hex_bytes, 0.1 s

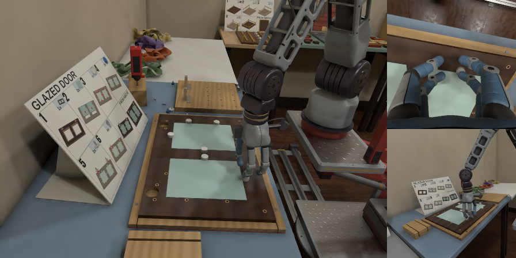R 182 488 608, 7 100 1, 20 0 -98, 28, tips 19 -22 147, 18 22 146, -18 21 146, -18 -21 146. Base. Camera 1356, 3 53 85, 100 -5 0

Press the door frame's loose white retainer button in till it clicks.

7FF80081E800800800C69800800800800800800800800800800800800800800800
